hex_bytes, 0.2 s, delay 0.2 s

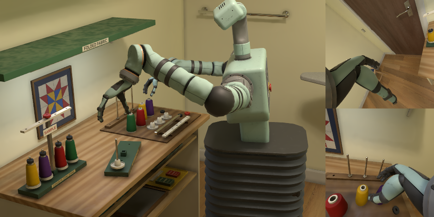R -97 800 2420, -41 86 -29, -57 0 82, 47, tips 13 9 104, 18 69 105, 3 69 105. L -170 554 1464, 0 100 0, 84 0 54, 81, tips 13 10 103, 18 -89 104, 3 -90 105. Base. Camera 948, -1 34 94, 100 3 0

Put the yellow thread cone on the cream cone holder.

8008008008008008006B8800800800800800800800800800800800800800800800000800800800800800800800800800800800800
